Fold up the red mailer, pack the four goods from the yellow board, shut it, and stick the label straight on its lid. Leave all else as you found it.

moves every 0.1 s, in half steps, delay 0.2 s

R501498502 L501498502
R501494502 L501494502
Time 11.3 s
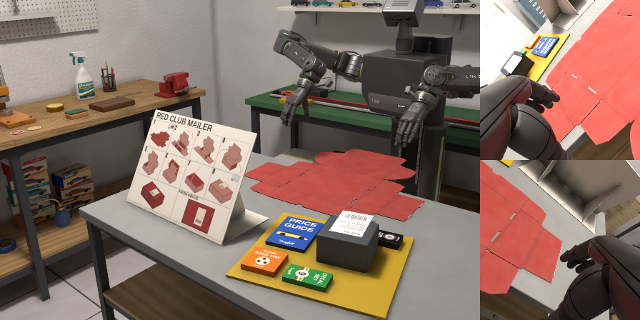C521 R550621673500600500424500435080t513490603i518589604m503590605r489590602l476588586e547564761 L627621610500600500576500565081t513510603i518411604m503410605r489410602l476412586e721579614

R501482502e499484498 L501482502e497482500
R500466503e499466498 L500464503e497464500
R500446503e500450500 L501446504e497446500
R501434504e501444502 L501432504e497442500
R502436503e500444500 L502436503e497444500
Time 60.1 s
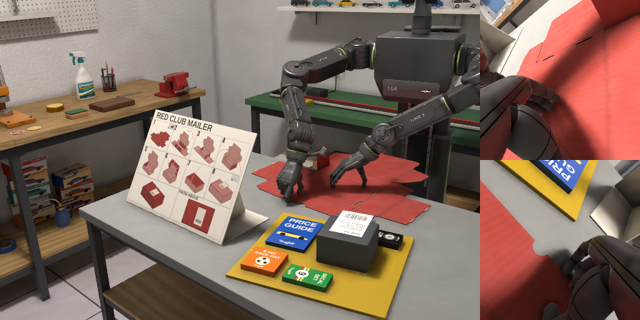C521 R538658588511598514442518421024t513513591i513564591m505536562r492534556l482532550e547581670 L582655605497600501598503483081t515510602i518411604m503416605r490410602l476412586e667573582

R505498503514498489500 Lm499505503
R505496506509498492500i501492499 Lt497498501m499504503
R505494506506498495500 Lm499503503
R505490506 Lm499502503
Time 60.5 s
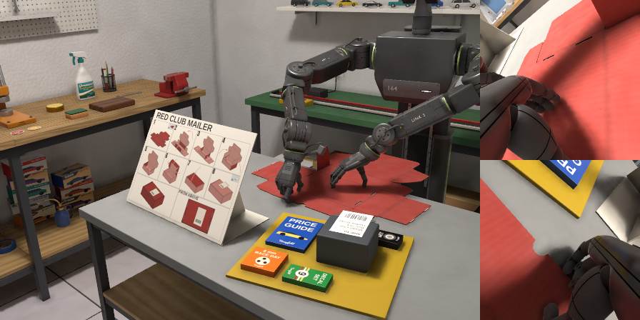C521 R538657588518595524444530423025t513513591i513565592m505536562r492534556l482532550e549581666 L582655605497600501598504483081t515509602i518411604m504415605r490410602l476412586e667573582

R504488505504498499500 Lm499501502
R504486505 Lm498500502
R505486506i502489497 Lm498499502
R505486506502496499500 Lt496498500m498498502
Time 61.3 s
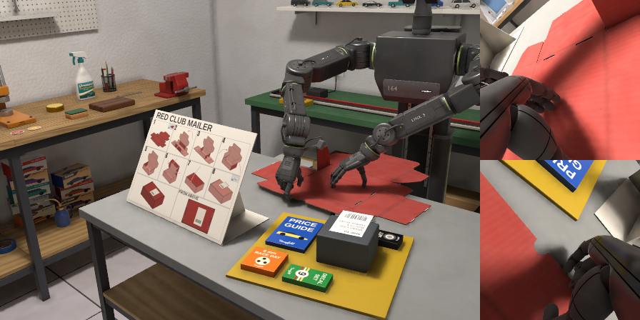C521 R538653589519594528446534423027t513513591i513568593m505536562r492534556l482532550e549579667 L582655605497600501598504483081t515508603i518411604m504415606r490410602l476412586e668573582

Ri502486495 Lm497494501
Lt495498499m497493500
Ri503485495 Lt495498500
Lm497492500
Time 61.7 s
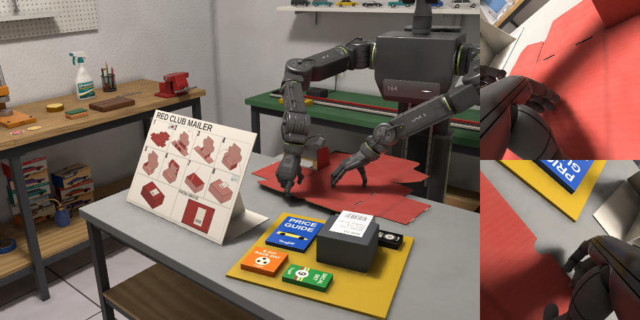C521 R539651589519594528446534423027t513513591i513568592m505536562r492534556l482532550e548579667 L583655605496600501598504483081t514508603i518411604m504414606r490410602l476412586e668573582

Ri503485495 Lm497492500
Lm497491500
Lt495498500m497490500
Ri502485495
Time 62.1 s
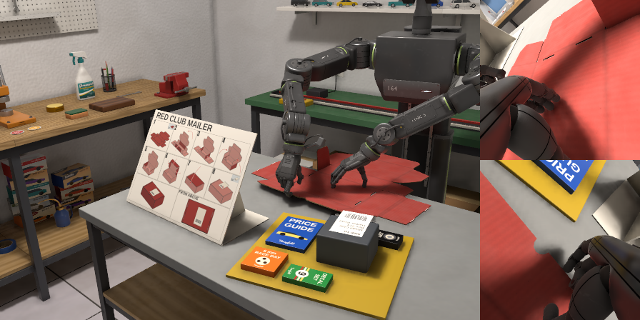C521 R539651589519594528446534423026t513513591i513567591m505536562r492534556l482532550e548579667 L583655605497600501599503483081t514508602i518411604m504414606r490410602l476412586e668573582

Lm497489499
Lt494499500m497488499
hold
Ri502485496 Lm497488499
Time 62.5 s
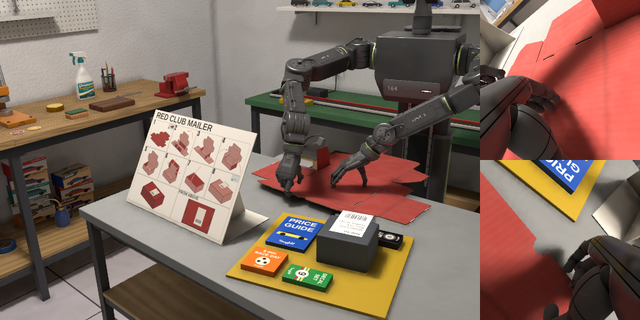C521 R539651589519594528446534423026t513513591i513567591m505536562r492534556l482532550e548579667 L583655605497600501599503483081t514507603i518411604m504413606r490410602l476412586e668573582

Lm497489499
hold
Ri499503502
Ri498511504 Lm500500501
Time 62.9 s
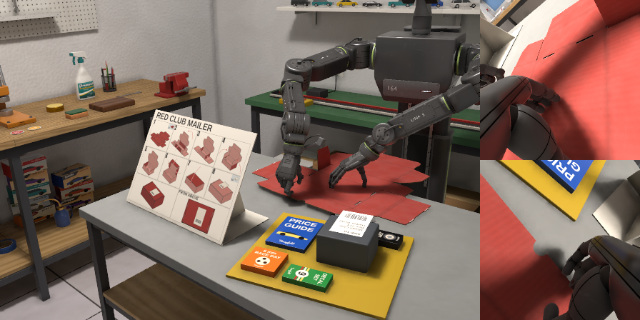C521 R539651590520594528446534423021t513513591i515556588m505536562r492534556l482532550e548579667 L582655605499600501599501483081t513508603i518411604m501402604r490410602l476412586e667573583

Ri498512504 Lm501502501
Lm501503501
Lm502505501
Ri500501500 Lt496498500m502507502
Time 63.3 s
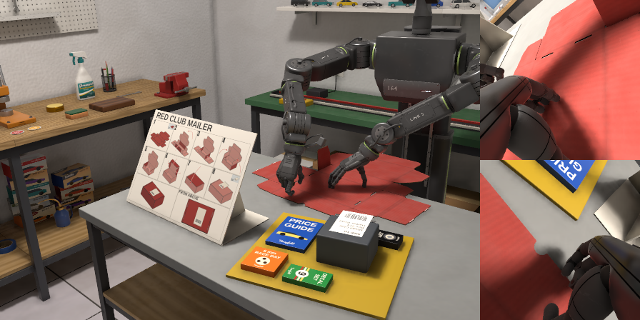C521 R539651590520594528447534423023t513513591i514561591m505536562r492534556l482532550e548579667 L583655606499600501599501484081t512508603i518411604m500401604r490410602l476412586e666572583

Li499500500m503510502
Lt496498500m503511503
Lm503513503
Lm503515503
Lm503516503
Lm503517503
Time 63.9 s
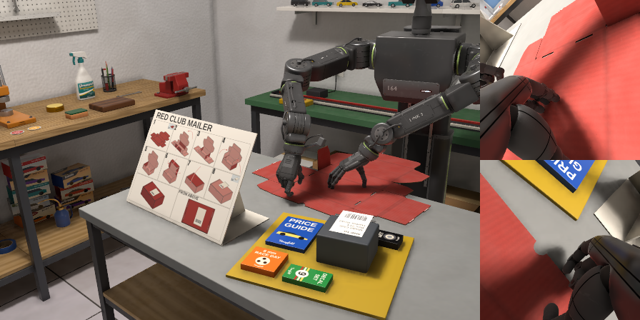C521 R539651590520594528447534423025t513513591i513566592m505536562r492534556l482532550e548579667 L582655605499600500599501484081t513509602i518411604m502403603r490410602l476412586e666572583

Lm503519503
Li500501500m503520503
Li500502500m503520503
R503494500 Li500503501m503521503
R505486503502500499500 Li500504501m502521503
R506480508 Li500505501m502522503
R510476510503498497500 Li500505501
R513474513 Li500505501m501522503
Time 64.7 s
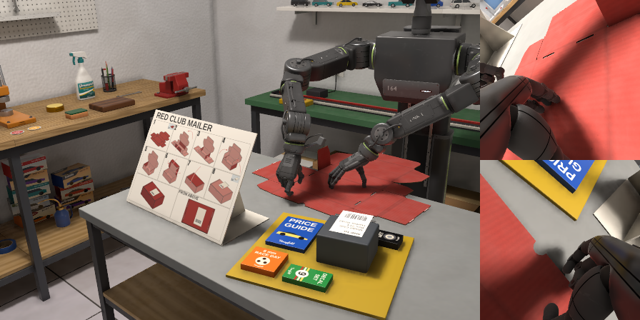C521 R539651590520594528447534423025t513513591i513566592m505536562r492534556l482532550e548578668 L582655605499600500599501484081t514510602i518413604m504406603r490410602l476412586e666573583

R514470514502496499500 Lt494496500i500505502m501523504
R519468520500494500500 Li500506502
R526466525498492501500e482468528 Li500506501m501523503
R532468533495492504500 Li500506501
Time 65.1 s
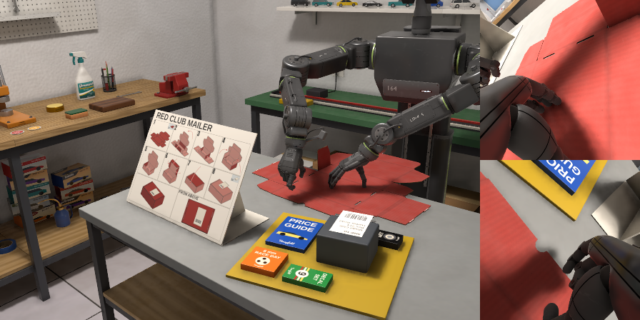C521 R541647592520593529448536423025t513513591i513566592m505536562r492534556l482532550e546576670 L582655605498600501599502484081t514510602i517416605m504408604r490410602l476412586e667573583

R536472538493494504500 Li500506501m500523502
R525472524488496507500 Lm500523502
R505470503485498510500 Li500506501
R472488469482502512500 Lm500524502
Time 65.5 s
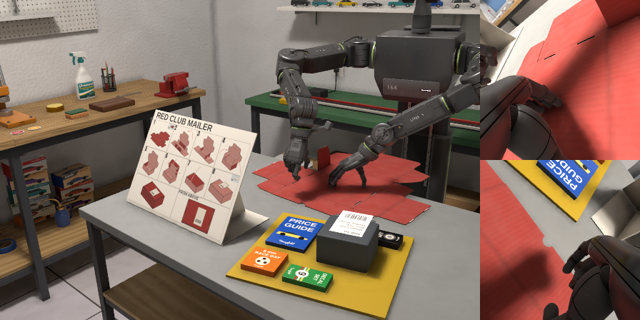C521 R545641596517594528450533420025t513513591i513566592m505536562r492534556l482532550e542570676 L582655605497600501599503484081t512510602i517419606m504409605r490410602l476412586e667573583

R445518439479508512500 Lt496496500
R446530441482508510500
R465524461 Lt497496500
R489510486495502504500 Li500505501
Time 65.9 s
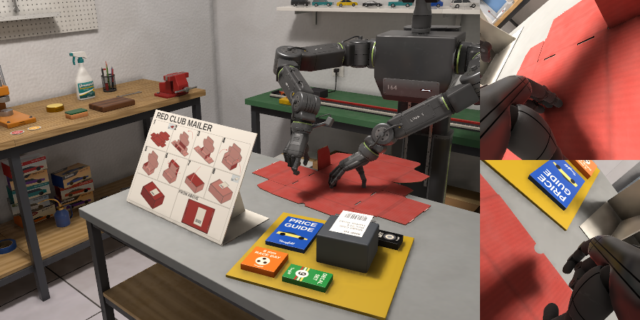C521 R543639594511598518448521417025t513513591i513566592m505536562r492534556l482532550e541570678 L582655605497600501599503483081t512510602i517420606m504409605r490410602l476412586e667573583

R499502496 Lm500524501
hold
Lt498497501i500503501
L512524498
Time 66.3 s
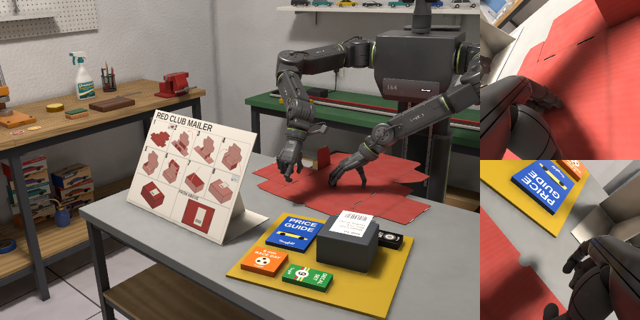C521 R538642590509599513446516417025t513513591i513566592m505536562r492534556l482532550e543572676 L582655605497600501599503483081t511509602i517420606m504410605r490410602l476412586e667573583

Lt499497501i500501500
Lm500522501
Li500499499
Lm500521501
Lt500497500i501498499
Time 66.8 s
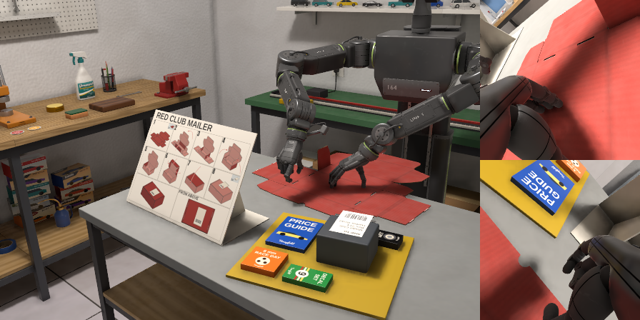C521 R538642590509599513446516417025t513513591i513566592m505536562r492534556l482532550e543572675 L582655605497600501599503483081t511509602i517420607m504411605r490410602l476412586e667573583

hold
hold
Li500495500
Lt500497501i500493499m500521502
Lt501497501
hold
Lt501497501m500520502
hold
Lm499520502
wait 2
